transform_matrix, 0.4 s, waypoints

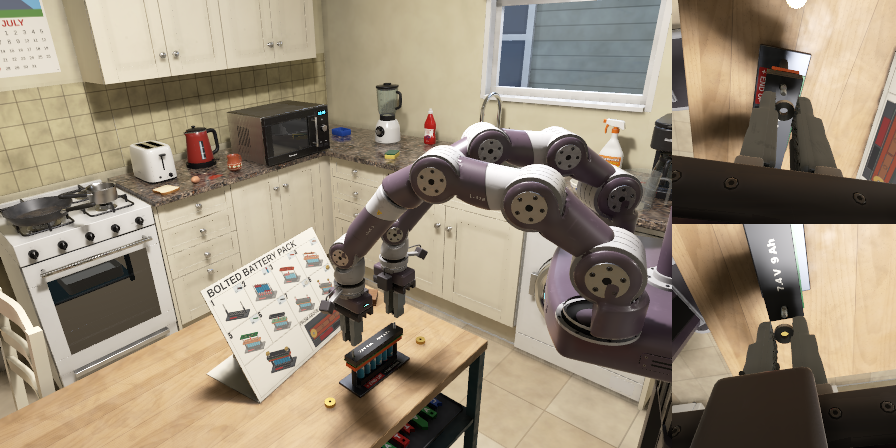R 491 36 149, -1 -1 -100, 95 -31 -1, 17. L 540 181 150, 0 0 -100, 95 -31 0, 17. Base. Camera 120 986 831, 44 -80 -40, -88 -46 -5
right matrix: 0.314 0.949 -0.010 0.491 0.949 -0.314 -0.006 0.036 -0.008 -0.008 -1.000 0.149; gripper: 0.017
left matrix: 0.312 0.950 -0.002 0.540 0.950 -0.312 -0.002 0.181 -0.002 -0.001 -1.000 0.150; gripper: 0.017
base: 0.000 0.000 0.000

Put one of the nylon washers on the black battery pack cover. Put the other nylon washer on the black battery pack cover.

right matrix: 0.310 0.951 -0.004 0.492 0.951 -0.310 -0.007 0.037 -0.008 -0.001 -1.000 0.126; gripper: 0.011
left matrix: 0.309 0.951 -0.001 0.541 0.951 -0.309 -0.002 0.181 -0.002 0.000 -1.000 0.127; gripper: 0.011
base: 0.000 0.000 0.001
